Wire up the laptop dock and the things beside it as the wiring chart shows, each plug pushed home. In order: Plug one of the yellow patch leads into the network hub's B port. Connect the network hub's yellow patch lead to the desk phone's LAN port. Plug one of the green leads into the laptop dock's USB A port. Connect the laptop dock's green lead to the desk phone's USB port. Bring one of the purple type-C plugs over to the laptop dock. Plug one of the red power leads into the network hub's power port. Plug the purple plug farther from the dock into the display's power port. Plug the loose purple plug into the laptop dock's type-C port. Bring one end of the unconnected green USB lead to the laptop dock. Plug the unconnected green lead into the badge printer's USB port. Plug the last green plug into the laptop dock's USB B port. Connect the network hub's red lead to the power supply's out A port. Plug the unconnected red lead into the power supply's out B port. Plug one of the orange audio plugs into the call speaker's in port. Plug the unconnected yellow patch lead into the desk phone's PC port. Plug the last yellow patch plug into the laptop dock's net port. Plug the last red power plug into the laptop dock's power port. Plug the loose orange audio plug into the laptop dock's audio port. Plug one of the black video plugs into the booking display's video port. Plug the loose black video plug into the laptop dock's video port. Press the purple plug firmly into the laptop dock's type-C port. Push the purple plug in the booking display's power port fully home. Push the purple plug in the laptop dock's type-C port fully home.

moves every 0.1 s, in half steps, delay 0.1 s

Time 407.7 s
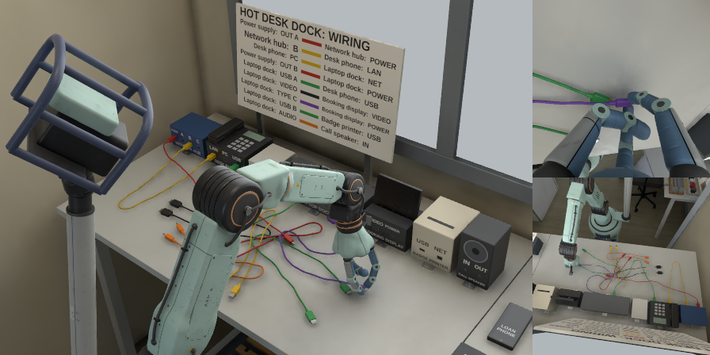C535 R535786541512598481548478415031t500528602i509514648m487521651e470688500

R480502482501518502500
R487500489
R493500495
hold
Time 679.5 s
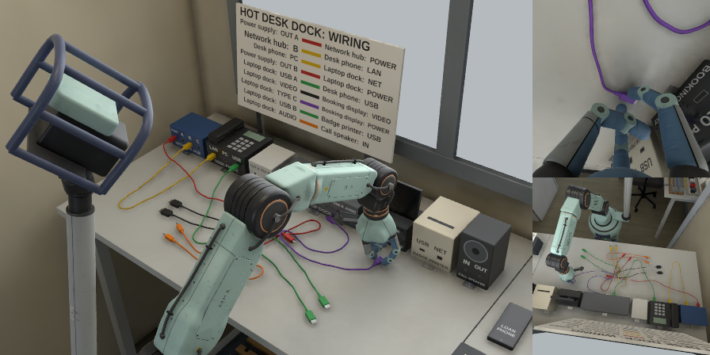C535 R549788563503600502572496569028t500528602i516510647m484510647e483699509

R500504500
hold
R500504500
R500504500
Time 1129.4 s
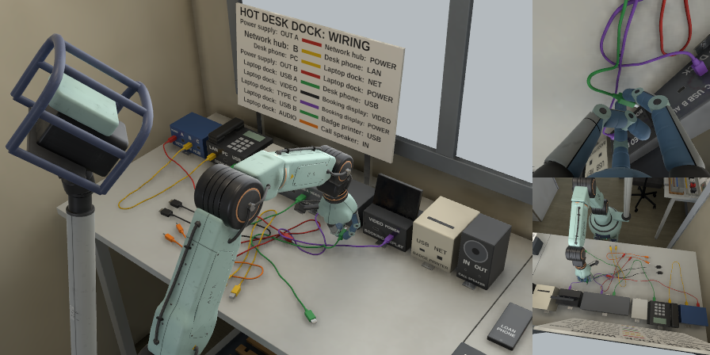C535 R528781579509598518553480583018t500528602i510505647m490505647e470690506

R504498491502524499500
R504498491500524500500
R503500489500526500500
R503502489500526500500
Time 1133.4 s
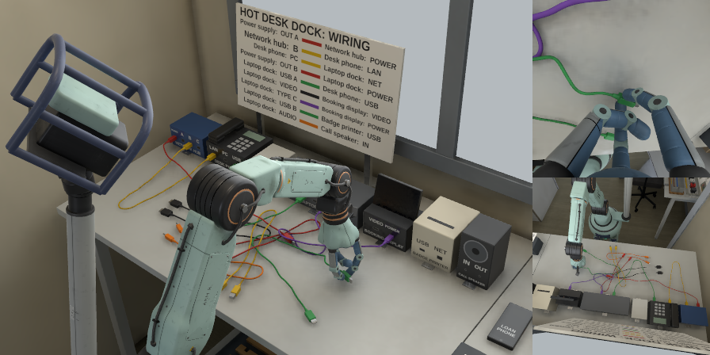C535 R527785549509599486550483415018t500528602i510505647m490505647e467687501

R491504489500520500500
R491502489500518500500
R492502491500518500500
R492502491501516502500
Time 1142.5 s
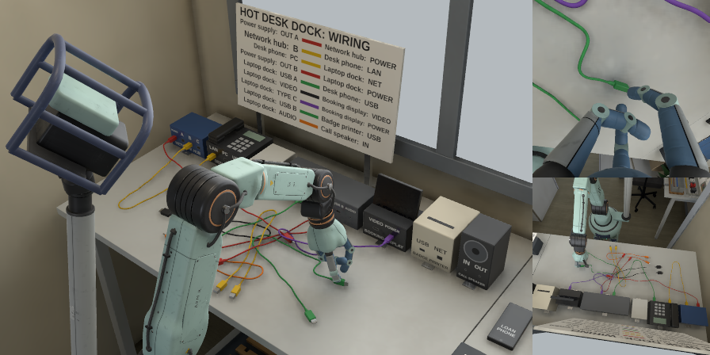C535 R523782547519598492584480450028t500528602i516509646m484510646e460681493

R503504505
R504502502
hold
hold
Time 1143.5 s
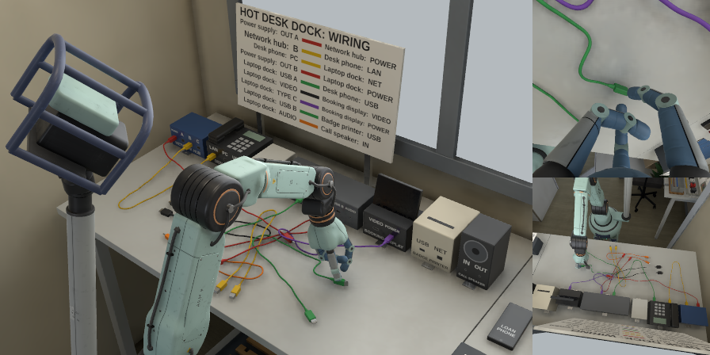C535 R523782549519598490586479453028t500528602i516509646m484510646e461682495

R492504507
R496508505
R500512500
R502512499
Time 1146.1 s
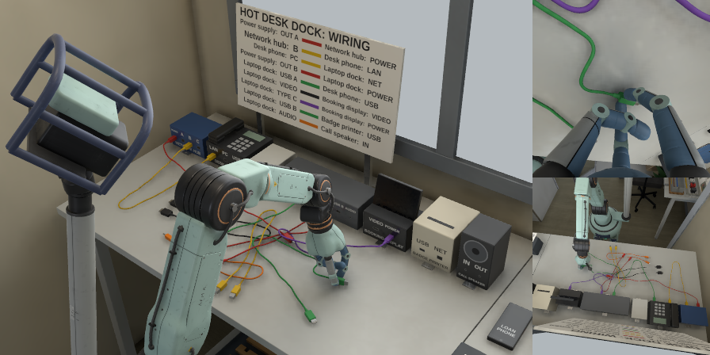C535 R522788549519598490586479453020t500528602i511506648m489506648e462684497

Ri488495495m511495495
Ri487496493m513496493
Ri486498491m515497492
hold
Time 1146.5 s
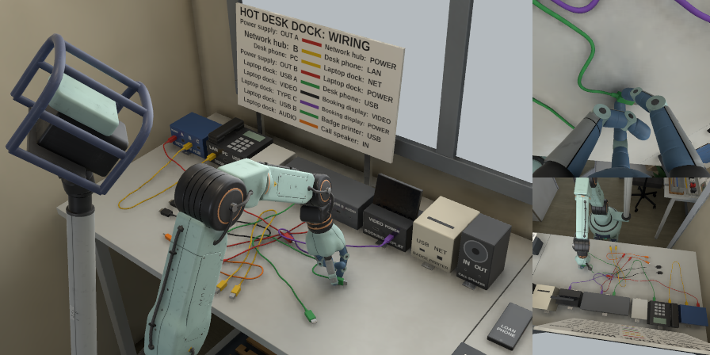C535 R522788549519598490586479453017t500528602i510503648m489504648e462684497

hold
hold
R502488503500498500500
R505476509500496500500
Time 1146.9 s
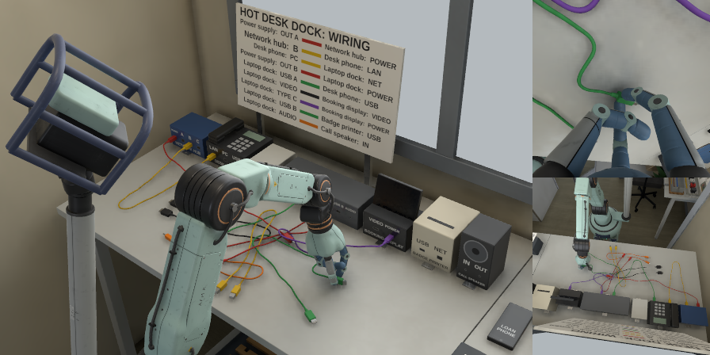C535 R522788549519598490586479453017t500528602i510503646m490503647e462684498

R506468510499494498500
R509466511499492498500
R509466516499490498500
R509466523499488498500
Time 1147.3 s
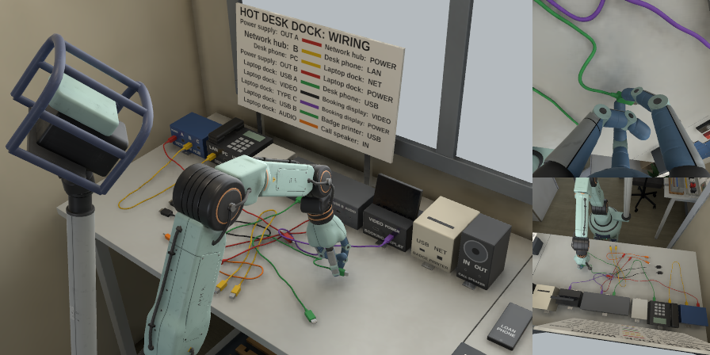C535 R523782552520598491587478457017t500528602i511503646m490503647e462683497

R507466528498484497500
R507468533498480497500
R508470537499478498500
R507472544501474497500
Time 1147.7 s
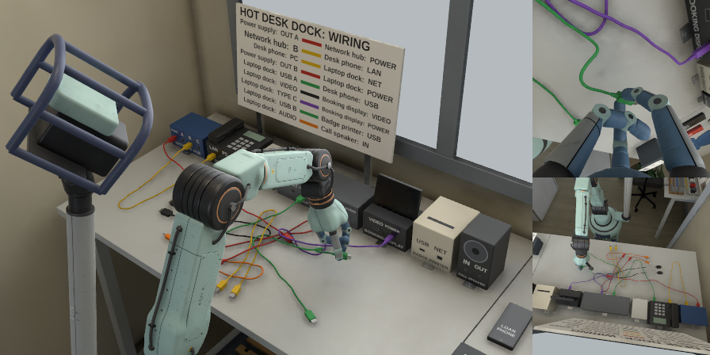C535 R525774558523597492592476468017t500528602i510503646m490503647e462683498

R507474547500472496500
R505478548500470496500
R504480551501468497500
R502482552499470498500
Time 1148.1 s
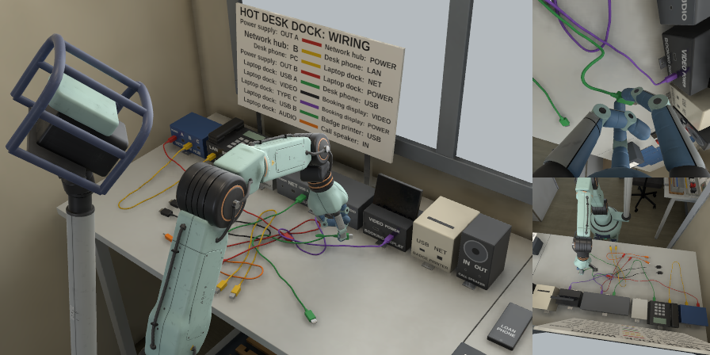C535 R527768568526596497596474488017t500528602i510503646m490503647e463685501

R501486553498470497500
R501490550499470498500
R501492550499472498500
R504494551499474498500
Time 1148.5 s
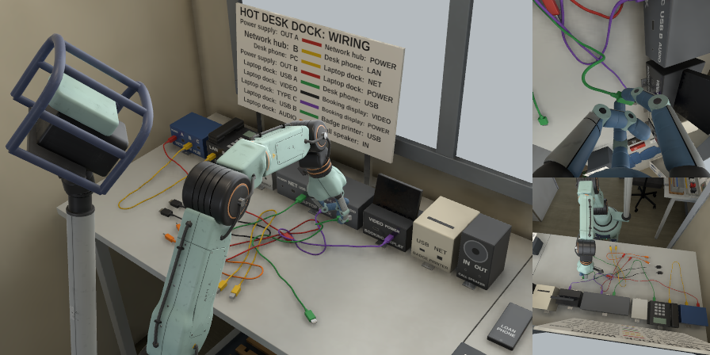C535 R527765580528596502595472511017t500528602i510503646m490503647e465688506

R507496552499474498500
R510496552499474498500
R513496555500476496500
R517498557501476495500
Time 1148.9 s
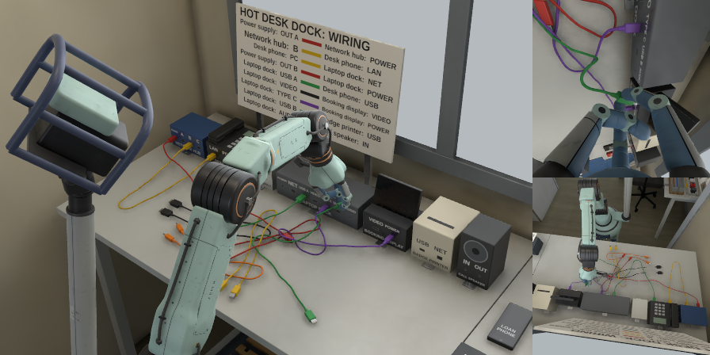C535 R529764591528596506591472530017t500528602i510503646m490503647e467694513

R522500557501476495500
R526498557501476495500
R524500553500480496500
R519504545499484498500
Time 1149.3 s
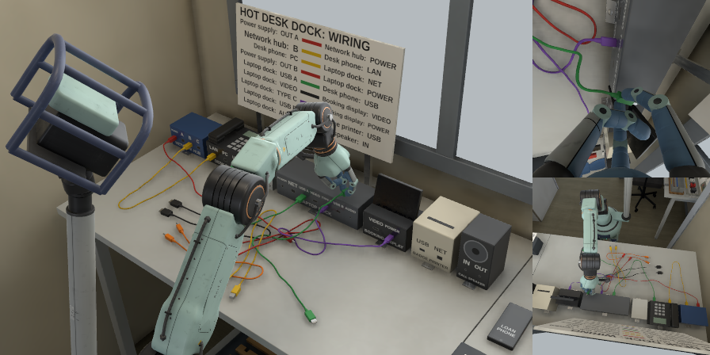C535 R533763604530595511583469546017t500528602i510503646m490503647e471702522

R512508532497488499500
R505510520495492503500
R496512509490496506500
R494514501490500506500
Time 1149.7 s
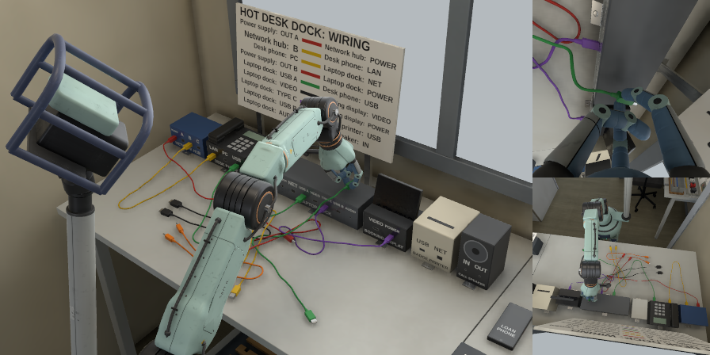C535 R536765611528595511578471555017t500528602i510503646m490503647e475712530

R495510499493500504500
hold
hold
hold
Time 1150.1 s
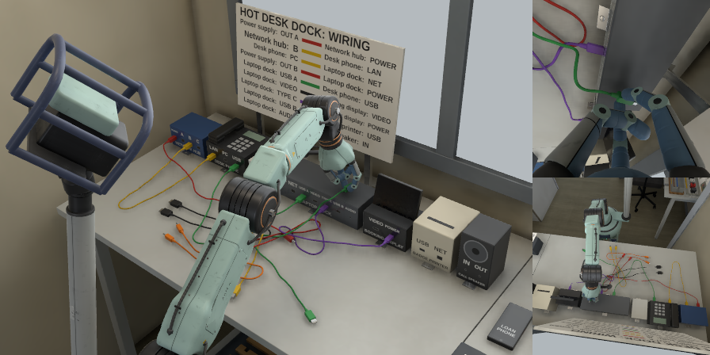C535 R535767611525597506579476557017t500528602i510503646m490503647e476717533

hold
R494498506503500501500
R490498511504498500500
R486496513505496497500
R486496515505496497500
R482498517506496499500
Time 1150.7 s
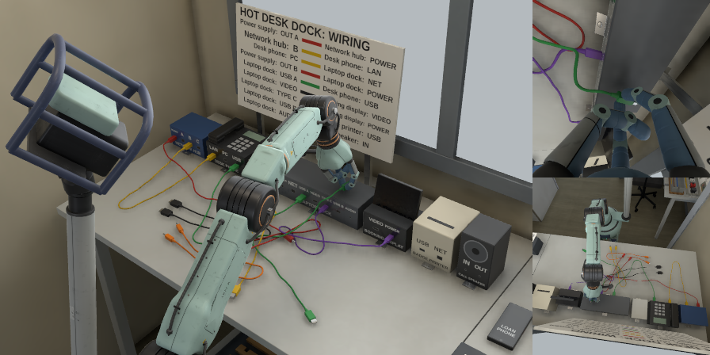C535 R533766613525596509578474557017t500528602i510503646m490503647e475715532

R482500517506496499500
R481498516504496500500
R480500514503496501500
R481504516501496502500
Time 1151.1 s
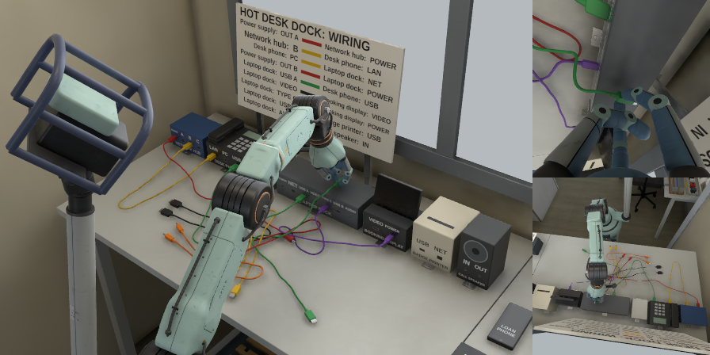C535 R529766617526596514576471559017t500528602i510503646m490503647e473713532

R482504513501496502500
R484504509500496504500
R486502508
hold
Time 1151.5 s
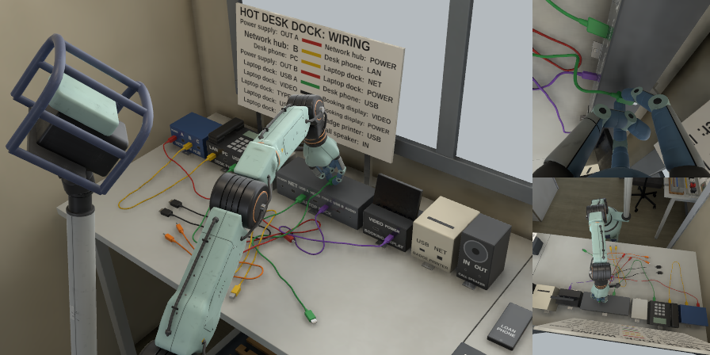C535 R525767620524596515574472561017t500528602i510503646m490503647e472714533

R497500502
hold
hold
hold
hold
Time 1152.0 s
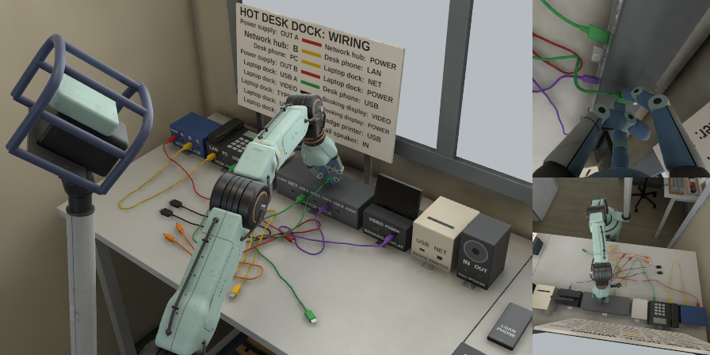C535 R524767621523596515574473561017t500528602i510503646m490503647e471715534

hold
R501504497496498500500
R500506496492498502500
R499506498
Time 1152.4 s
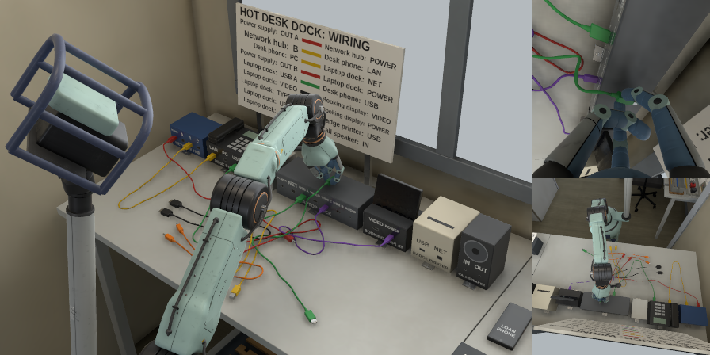C535 R524767620523596513574474562017t500528602i510503646m490503647e472715534

R500504500
R500506500
R500508500
R500506500
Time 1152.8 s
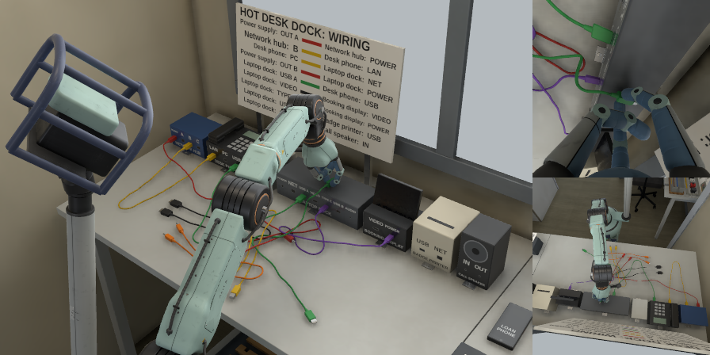C535 R524769620522597512574476563017t500528602i510503646m490503647e472717535

R500504500
R500504500
R500506500
R500500500
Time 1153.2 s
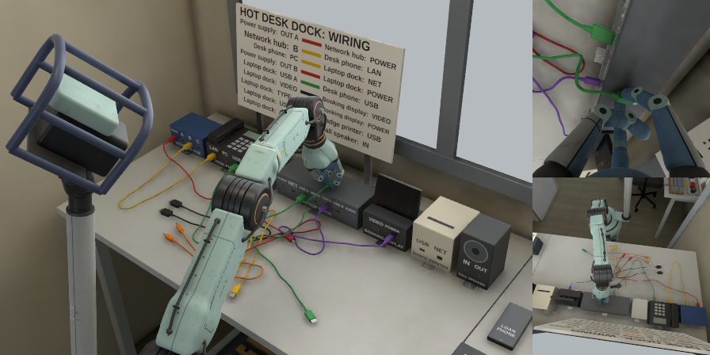C535 R524770620522597512574475562017t500528602i510503646m490503647e472717535

Ri498502501m502503500
Ri496504501m504505500
Ri494505501m506506500
Ri491504499m508504498
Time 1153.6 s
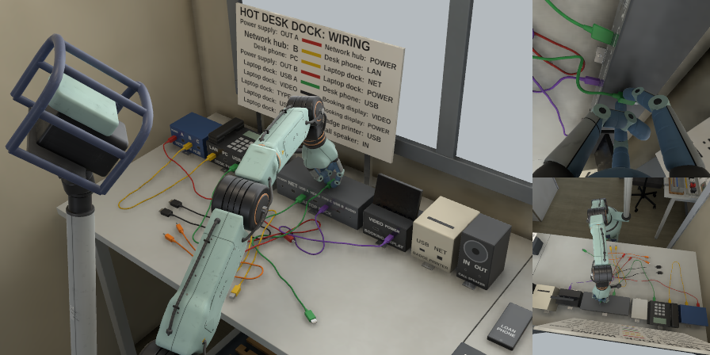C535 R524769620522597512574475562020t500528602i511506648m489507648e472717535

Ri489501496m510500496
Ri487497494m512496494
hold
hold
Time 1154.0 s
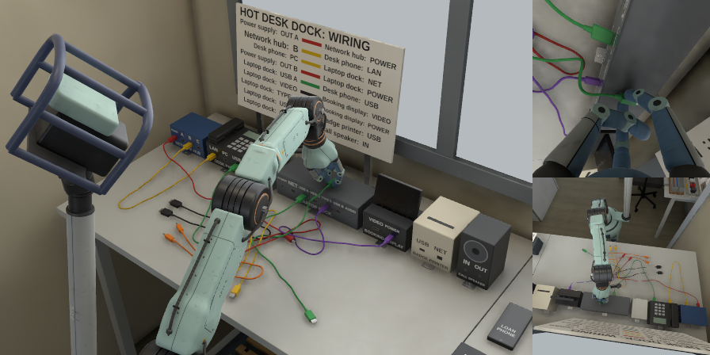C535 R524769620522597512574475562021t500528602i510508649m489509648e472717535

hold
hold
hold
R500500500
hold
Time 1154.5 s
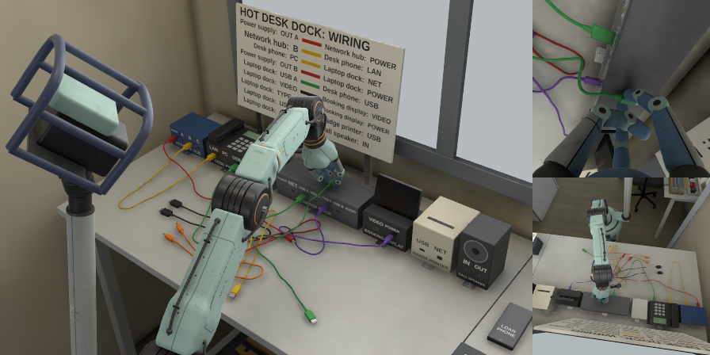C535 R524769620522597512574475562020t500528602i510508649m489508648e472717535

R500500500
hold
hold
hold
Ri509505500m491505500
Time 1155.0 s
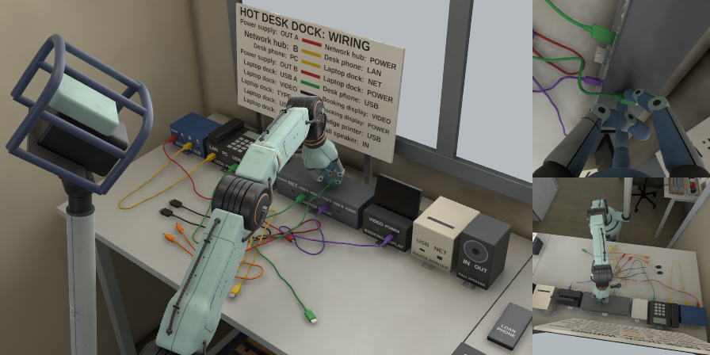C535 R524769620522597512574475562020t500528602i510508649m489508648e472717535

Ri512507499m488507499
Ri511506498m489506498
Ri508505500m492504500
Ri502501501m498500501
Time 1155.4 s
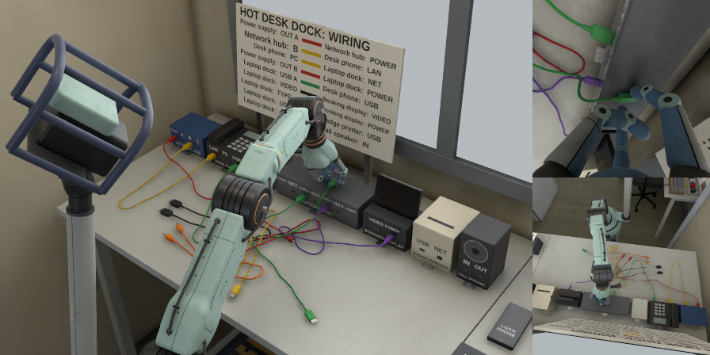C535 R524769620522597512574475562036t500528602i520513647m479514647e472717535

Ri500499500m501499500
Rm502498500
Rm501498499
hold
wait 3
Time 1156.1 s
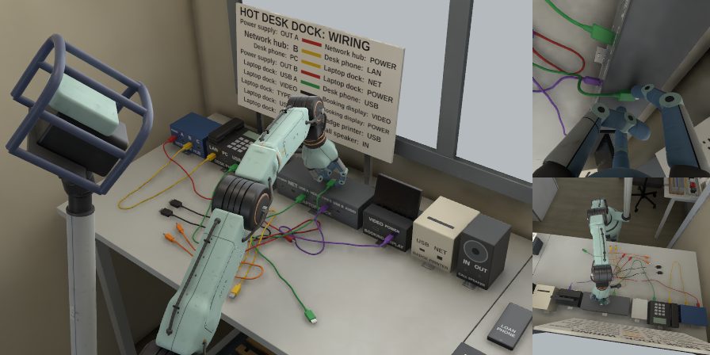C535 R524769620522597512574475562035t500528602i521513647m479512647e472717535

hold
hold
hold
R500494500
R500490500498498501500
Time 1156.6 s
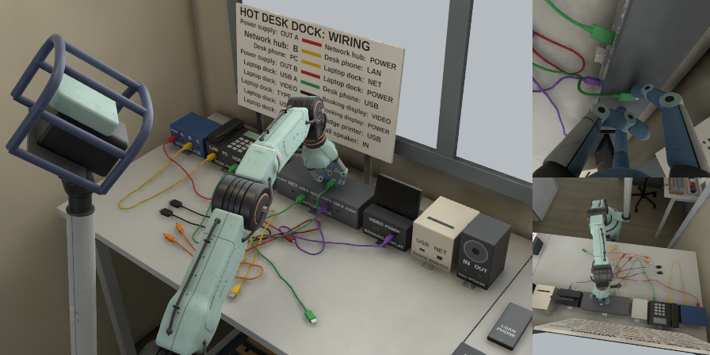C535 R524769620522597512574475562035t500528602i521513647m479512647e472717535

R499492498498488504500
R501494497497478506500
R502494496495472507500
R501498497494470510500
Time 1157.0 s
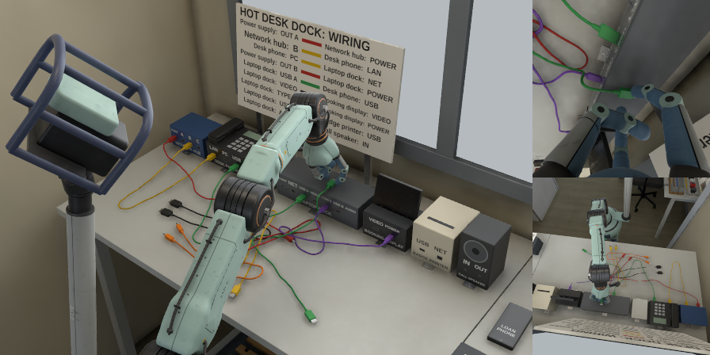C535 R524767620517598512567479571035t500528602i521513647m479512647e473719536

R499500498494470510500
R501500497496472509500
R501500497497484506500
hold
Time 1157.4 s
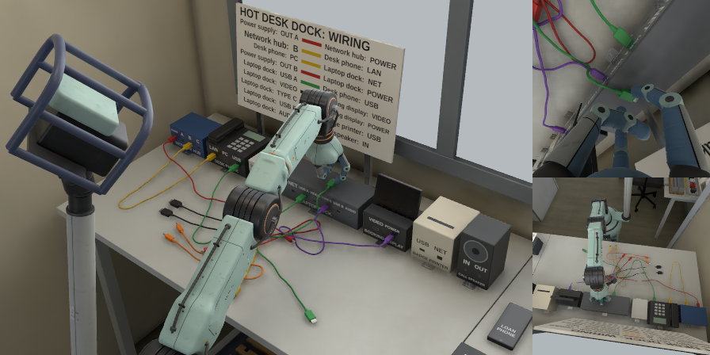C535 R524767619508599512552486584035t500528602i521513647m479512647e477727539

hold
R499502498500500500500
hold
hold
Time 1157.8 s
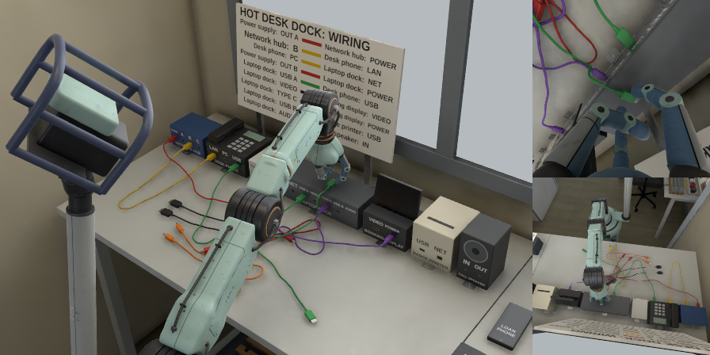C535 R524767619507599511551487585035t500528602i521513647m479512647e478729540

Ri497498500m503498500
hold
hold
hold
hold
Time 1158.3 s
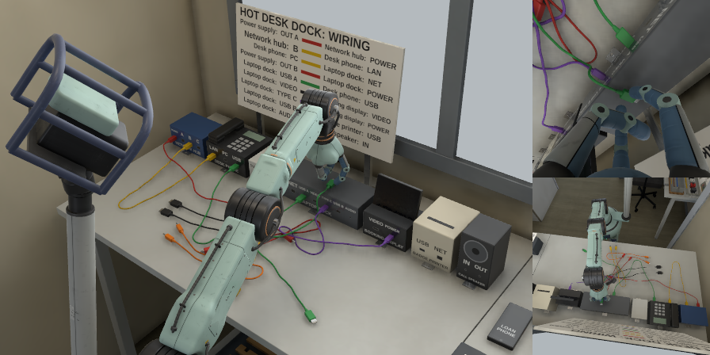C535 R524767619507599511551486585031t500528602i518511647m481510647e477729539

hold
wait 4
R499504503
R499506503
R500508500
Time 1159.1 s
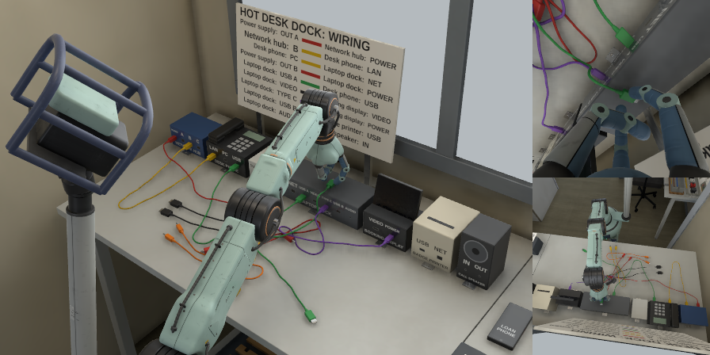C535 R524767619507599511551486585031t500528602i518511647m482510647e478729540

R500508500
R500508500
R500508500
R500508500
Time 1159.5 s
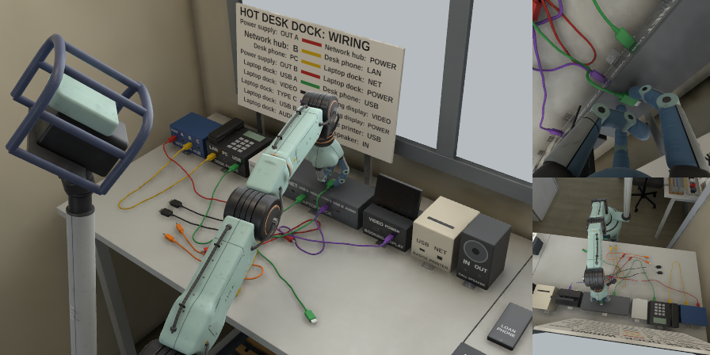C535 R524769619507599511551487585031t500528602i518511647m482510647e477727539

R500508500
R500508500
R500500500i501499500
Ri501498500
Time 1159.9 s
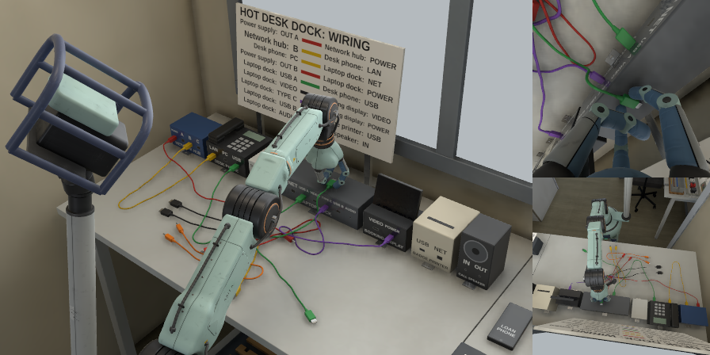C535 R523770619507599512551486585031t500528602i518511647m482510647e477725538

hold
R500500500
Ri500501500
hold
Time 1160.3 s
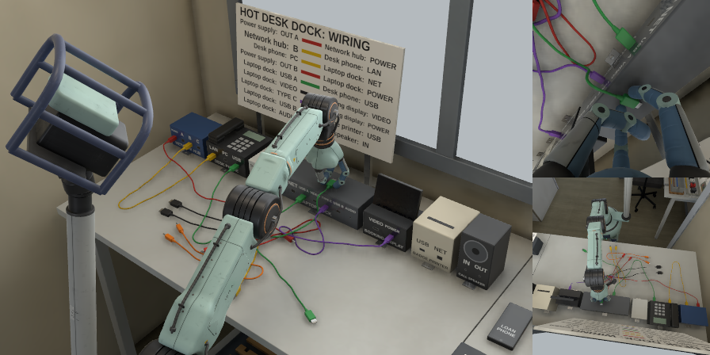C535 R524770619507599511551486585031t500528602i519510647m482510647e477726538

hold
hold
R500498500
hold
hold
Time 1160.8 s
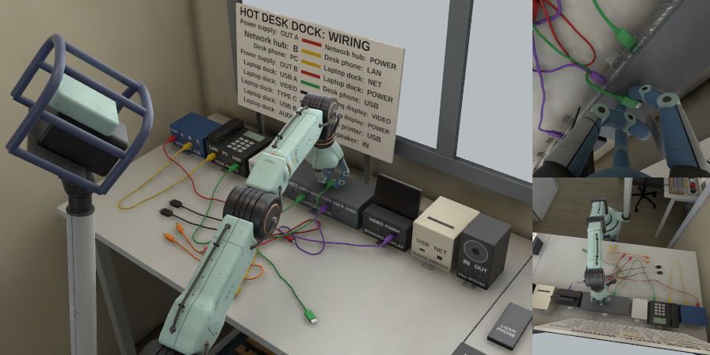C535 R524770619507599511551486585031t500528602i518511647m482510647e477726538

hold
hold
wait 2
R503500501
hold
